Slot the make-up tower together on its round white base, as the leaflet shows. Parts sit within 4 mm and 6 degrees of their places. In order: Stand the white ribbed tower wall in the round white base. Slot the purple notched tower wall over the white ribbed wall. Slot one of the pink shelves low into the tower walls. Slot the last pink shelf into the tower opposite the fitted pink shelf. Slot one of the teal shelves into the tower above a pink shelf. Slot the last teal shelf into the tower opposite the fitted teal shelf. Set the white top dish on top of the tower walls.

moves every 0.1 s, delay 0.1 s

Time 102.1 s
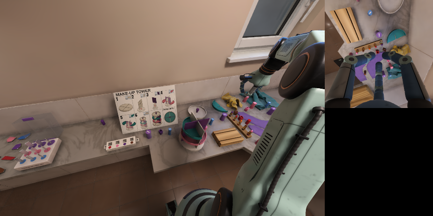C544 R623592381502598520549481585020t500482647i515508646m484509646e575521296 E486544

R501517511
R502529518500499499500
R503538525500499498500
R503546530500498498500
R504553533499497498500
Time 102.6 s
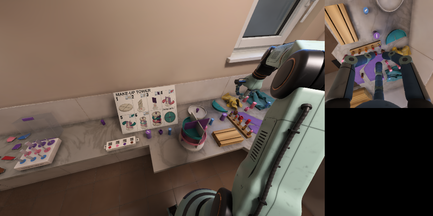C544 R624603388503598520548481585020t500482647i515508646m484509646e578526303 E486544

R505555534499497497500
R505555536500498497500
R505554535501498497500
R505553534501498497500
R505548528500498497500
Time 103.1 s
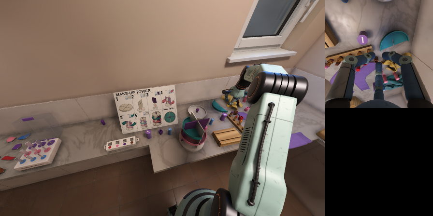C544 R627632406507598518543481588020t500482647i515508646m484509646e584547321 E486544

R504541521
R502530511
R500521503
R500511500
hold
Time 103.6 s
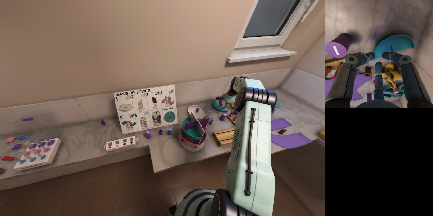C544 R628652416509598518541480589020t500482647i515508646m484509646e587564330 E486544

hold
hold
hold
R500509500
R500518501
R500522502
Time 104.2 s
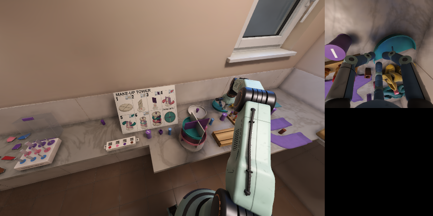C544 R628654416509598519541479589020t500482647i515508646m484509646e587565330 E486544

R501520501
R500517500
R500514500
R500508500
R500503500
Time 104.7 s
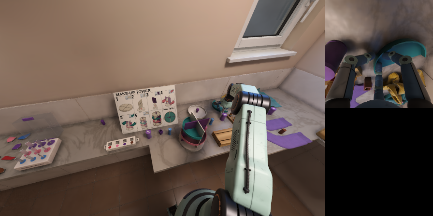C544 R628664416509598519541479589020t500482647i515509646m484509646e588571332 E486544

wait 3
Rt500504500i496498500m503498500
hold
Rt500504500m504498500
Rt500504500i496498500m504498500
Rt500504500i496498500m504498500
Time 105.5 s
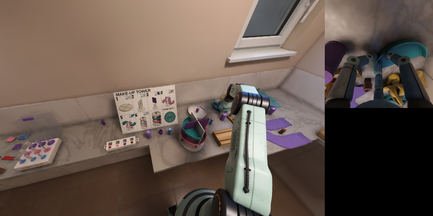C544 R628664416509598519541479589013t500486646i512507646m487508646e588571332 E486544

Rt500499500m504498500
Ri496497500m504497500
Ri496497500m504497500
Ri496497500m504497500
Ri496497500m504497500
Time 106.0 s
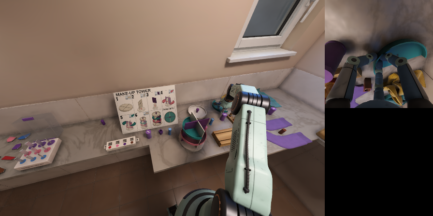C544 R629664417509598519541479589007t500486647i508506647m492506647e588571332 E486544

Rt500505498i494496496m506496496
Rt500515493i482489487m518489487
Rt500524486i472483475m528483475
Rt500525484i470482472m530482472
R500497499i471482473m529483473
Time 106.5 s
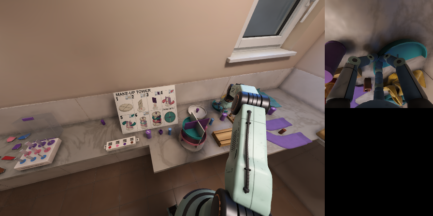C544 R629664416509598519541479589000t500489645i505504646m495504646e588571332 E486544

R500489499
R500479500
R500470500
R499465498500497500500
R496464495500490500500
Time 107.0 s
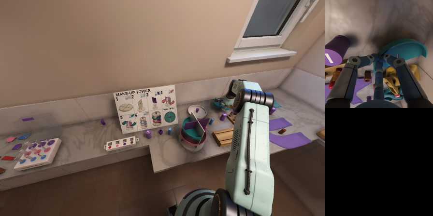C544 R628654416509598519541479589000t500490645i505504646m495504645e587567331 E486544

R492465489500481500500
R488465482500470500500
R486466478500463500500
R486471478499460500500
R486474478499459500500
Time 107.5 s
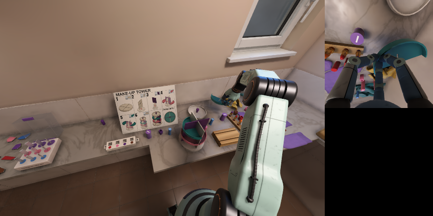C544 R622636408499598521494479598000t500490645i505504646m495504645e585550323 E486544

R487477478500459500500
R487480478500458500500
R487482479499459500500
R488483479499458500500
R488484478500458500500
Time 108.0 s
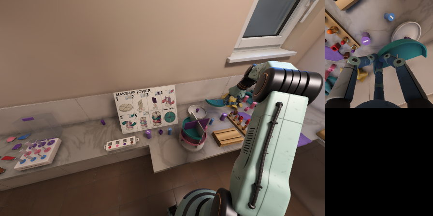C544 R615624396485598514427480565000t500490645i505503646m495504645e583540315 E486544

R487486477500459500500
R486489476499459500500
R485491475499459500500
R483494474499458500500
R481500475499458500500
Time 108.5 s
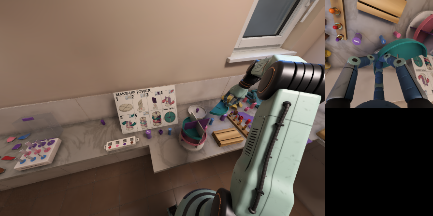C544 R607618382479598500402479496000t500490645i505504646m495504645e580533311 E486544

R477507476499458500500
R472513481499459500500
R467519487499460500500
R465521493499465500500
R467518498500474500500
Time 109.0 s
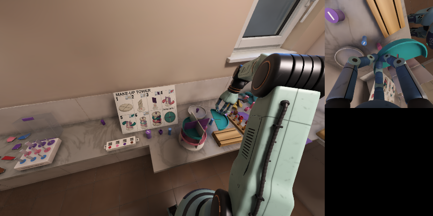C544 R593624372486598484432479430000t500490645i505503646m495504645e572528308 E486544

R473514499500483500500
R481510497500492500500m529483474
R490505498
R496502499
R499500500
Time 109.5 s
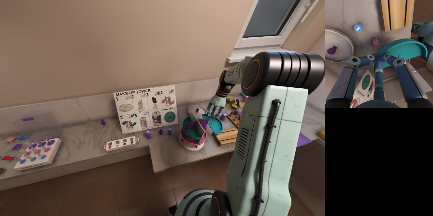C544 R582630371490598482449479417000t500490645i505503646m495504645e566528310 E486544

hold
hold
hold
R498499499499502501500
R495498497498503501500
R493498497
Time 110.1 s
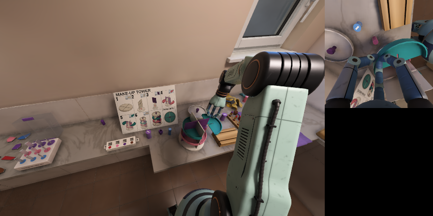C544 R581630370488597481447478418000t500490645i505503646m495504645e565528310 E486544

R492499497
R492500498
R492500498
R490500497
R487499497
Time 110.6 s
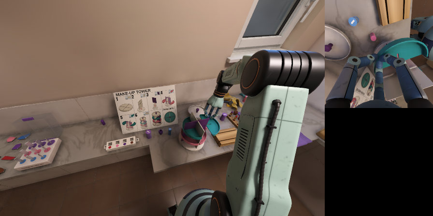C544 R577629369488597480446477419000t500490645i505503646m495504645e564527309 E486544

R486499497
R486499497
R489499497
R491500497
R493500498
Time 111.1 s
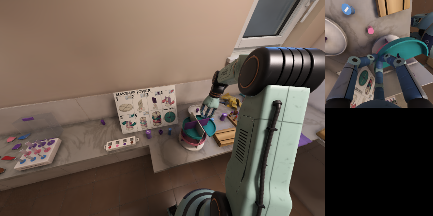C544 R570629367488597481447477419000t500490645i505503646m495504645e561525307 E486544

R493500499
R493500498
R493500497
R496499497
hold
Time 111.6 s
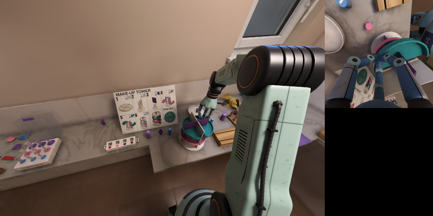C544 R566629366488597480446477419000t500489645i505503645m495504645e559524306 E486544

hold
hold
hold
R497500499
R494500498499500501500
R493499498
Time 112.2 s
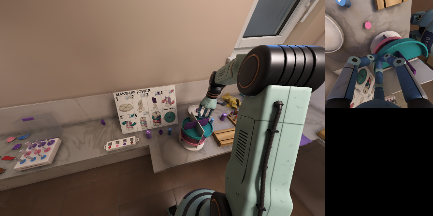C544 R566629366488597480446477419000t500489645i505503646m495504645e558523305 E486544

R493500498
R493500498
R493500498
R493500498
R494500498
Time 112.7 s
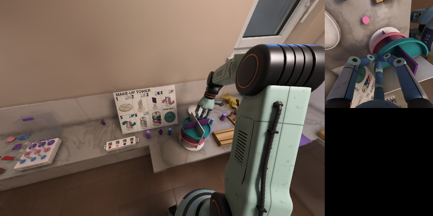C544 R562629365487597480447476419000t500489645i505503645m495504645e557523305 E486544

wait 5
Rt500521487i474484477m526484477
Rt500512494i486492489m514491489
Rt500500499i502501499m498500499
Rt500496501i508504501m492504501
Rt500496501
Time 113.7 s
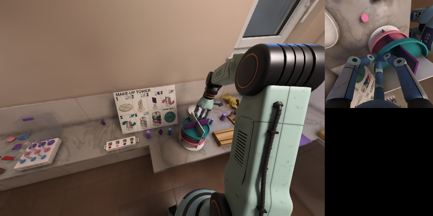C544 R561629364487597480447476419002t500489646i506504646m494504646e557523304 E486544

Rt500496501m493502501
Rt500498501
Rm499500500
Rt500501500
hold
hold
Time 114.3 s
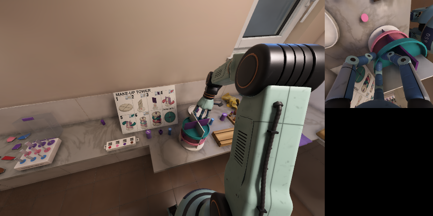C544 R561629364487597480447476419015t500484647i513507647m487507646e557523305 E486544

R500493501
R501486502
R502483505501501500500
R504484509501502499500
R507489521501506499500
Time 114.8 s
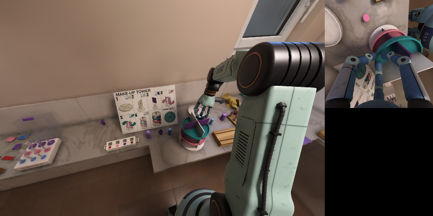C544 R561623366487597481446477419015t500485647i513507647m487507646e557522303 E486544

R510496534502511498500
R513504545504516497500
R515509552506521495500
R516513554507525494500
R516516553506526493500
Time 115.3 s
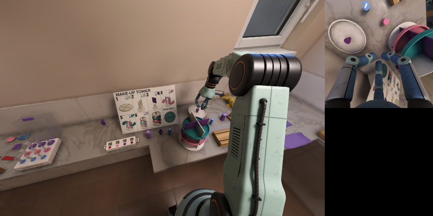C544 R568624388490599490424486436015t500485647i513507647m487507646e559530313 E486544

R516521552505525493500
R514525548505522493500
R510528535504516495500
R505528522502510497500
R502524511501505498500
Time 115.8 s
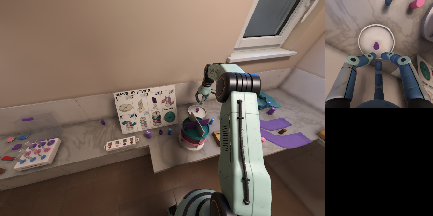C544 R576636411499600499405498469015t500485647i513507647m487507646e562548329 E486544

R501518503
R500510500
hold
hold
hold
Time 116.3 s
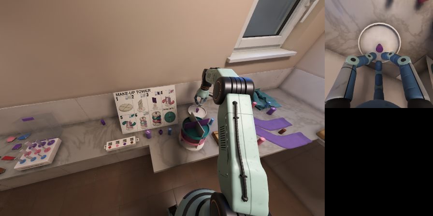C544 R576642413500600500404500471015t500485647i513507647m487507646e562554332 E486544

hold
R500508499t500488500i510506500m490506500
R500516499
R500519500
R500519500
R500518500i502501500
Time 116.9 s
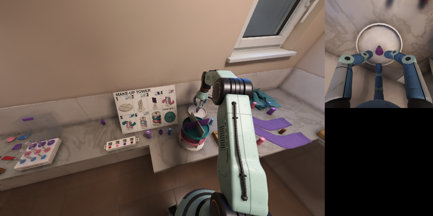C544 R576648413500600500404500471035t500474647i521512647m478512646e563556333 E486544

R500516499
R500513500
R500511500
R500507500
hold
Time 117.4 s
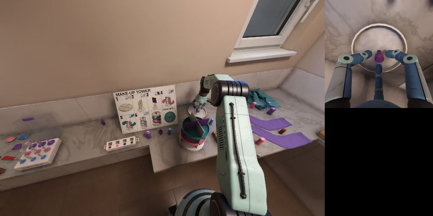C544 R576656413500600500404500471038t500473647i523513647m477513646e563559335 E486544

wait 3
Rt500505500i496498500m504498500
hold
Rt500505500i496498500
Rt500505500i496497500m504498500
Rt500505500i496497500m504498500
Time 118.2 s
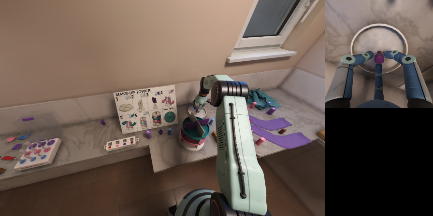C544 R576657413500600500404500471030t500478647i520512647m480511646e563559335 E486544

Rt500505500i496497500m504498500
Rt500505500i495498500m504498500
Rt500501500i499500500m502499500
Rt500510495i487493493m512493494
Rt500519489i476486484m523486485
Rt500526484i468481475m531482476
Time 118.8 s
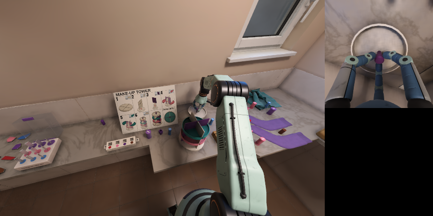C544 R576657413500600500404500471021t500483647i516509647m484509647e563559335 E486544

Rt500519489i475485483m524486483
R500495500t500517491i478487486m522488486
R500487500
R499479499
R499473498500500501500
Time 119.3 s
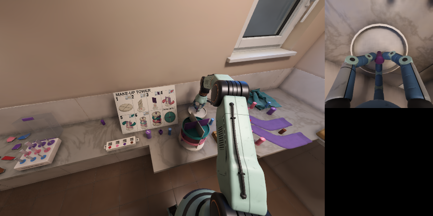C544 R576654413500600500404500471018t500485646i515509646m485509646e563558334 E486544

R497467495499499503500t500519489i475485482m525486483
R494462488498498505500t500522487i472483479m527485480
R490455481497498508500t500524485i470482476m530483477
R488451475496497511500i470482477
R486450471494496514500
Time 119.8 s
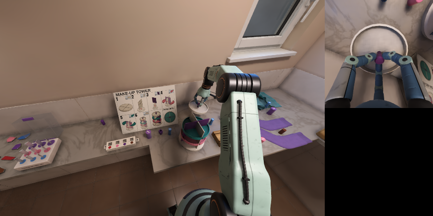C544 R573636408493600498405492470018t500485646i515509646m485509646e563548328 E486544

R486451467493495516500t500523486
R485454465492495518500
R485456462491495519500
R484458459491495519500
R484461457490494519500
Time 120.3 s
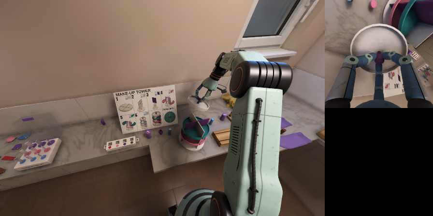C544 R564610390465592484415461465017t500485646i515509646m485509646e565535317 E486544

R483464454489494520500
R483469452489495519500
R482475449489495518500
R481480446489494518500
R481486445490495516500
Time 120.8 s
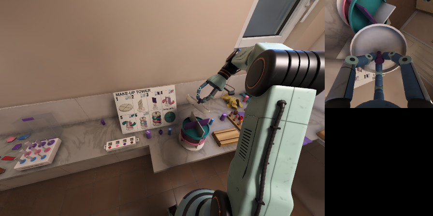C544 R554592364439571465436430468017t500485646i515509646m485509646e566525306 E486544

R481492444491496514500
R482493448492496511500
R484489456493497509500
R488488468495498506500
R492489478497498504500
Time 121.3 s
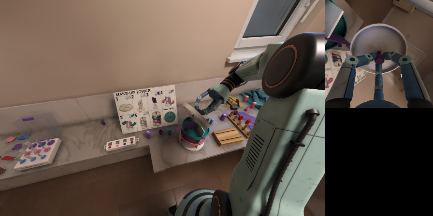C544 R544585336427550452457413475017t500485646i515509646m485509646e562516293 E486544

R495492488
hold
hold
R500500500
hold
